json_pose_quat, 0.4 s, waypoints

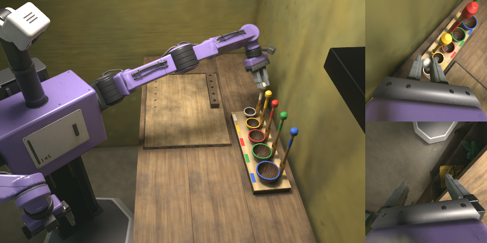R 355 -161 182, 0 0 -100, 0 100 0, 94. L 370 789 213, 57 -8 -82, -14 -99 0, 25. Base. Camera 930 -194 1058, -52 49 -70, 68 73 0
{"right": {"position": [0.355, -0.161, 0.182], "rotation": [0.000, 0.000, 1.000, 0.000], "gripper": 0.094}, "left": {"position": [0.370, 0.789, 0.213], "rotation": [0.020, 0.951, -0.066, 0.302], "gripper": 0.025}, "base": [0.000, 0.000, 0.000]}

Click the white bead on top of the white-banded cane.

{"left": {"position": [0.370, 0.788, 0.209], "gripper": 0.000}}
